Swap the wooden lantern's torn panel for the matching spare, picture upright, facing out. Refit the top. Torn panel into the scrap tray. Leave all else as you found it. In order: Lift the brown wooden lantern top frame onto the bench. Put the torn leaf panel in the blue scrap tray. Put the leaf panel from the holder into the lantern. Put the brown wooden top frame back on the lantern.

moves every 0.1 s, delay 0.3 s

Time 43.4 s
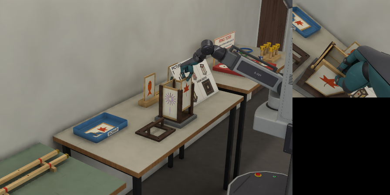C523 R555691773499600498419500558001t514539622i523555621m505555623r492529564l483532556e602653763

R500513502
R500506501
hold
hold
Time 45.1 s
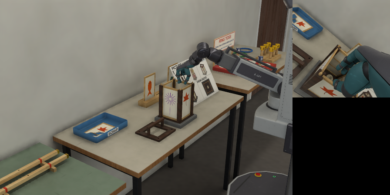C523 R547692767500600498419501559025t515527622i523568624m505567623r492530571l482531563e596653759

R457506469500501501500r500501503
R459514472500501501500r500501503
R462523474l500500502
R469534479500500500500
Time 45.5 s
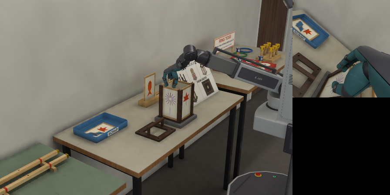C523 R528693753500600500420501559033t515524622i523571623m506572623r492531575l482532568e578651747

R477543484
R486549490
R493551496
R497550500
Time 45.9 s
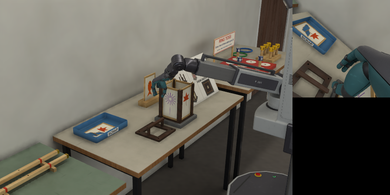C523 R513704742501600500420501560033t515523622i523571623m506572623r492532578l482532570e562658736

R500546502
R501534502
R500522501
R500511501
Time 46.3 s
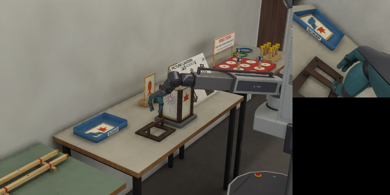C523 R510726740501600500420500560033t515523622i523571623m506572623r492532578l482532570e558677733

hold
hold
hold
hold
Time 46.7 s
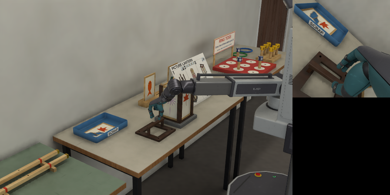C523 R510735740500600500420500560033t515523622i523571623m506572623r492532578l482532570e559686733

R500505502t500501500i500495499m500499500
R500512501t500504500i500492499m500496500
R499518501i500493500
R499519501t500504500i500497500m500496500
R500515502t500504500i500496500m500496500
R501510501i500495499m500496500
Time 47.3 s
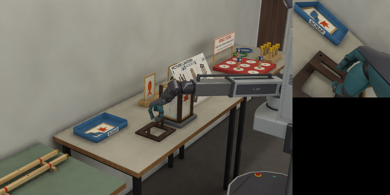C523 R510737740500600500420500560029t515525622i523567623m506571623r492532578l482532570e559689733

R500504501t500504500i500495499m500496500
Rt500504500i501500500m500496500
Rt500504500i500503500m500496500
Rt500499500m500496500
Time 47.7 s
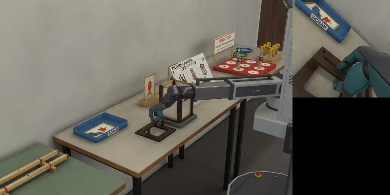C523 R510744740500600500420500560019t515529622i524562623m506565623r492532578l482532570e559694733

Rm500496500
Rt500505499i500499500m500499499
Rt501512497i499496500m500496498r500499497l501500498
Rt502519493i499492498m499493496r500499496l502499496
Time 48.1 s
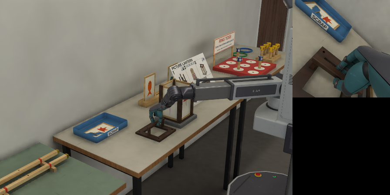C523 R510744740500600500420500560015t515532622i524563623m506561623r492532578l482532570e559695733

Rm499490496r500499496
Rt501516494i499492498m499489495r500499496l502499496
R500494501r500499496l501499496
R500486501r500499496l501499496
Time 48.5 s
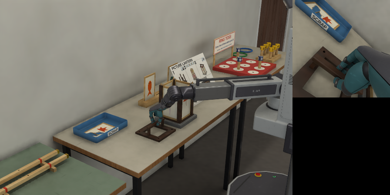C523 R510744740500600500420500560012t515534622i523561623m506561623r492531576l482532568e559695733

R500473501r500499496l501500496
R500460502m500490496r500499496l501500497
R500451502r500499496l501500497
R500447501r500499496l500500498
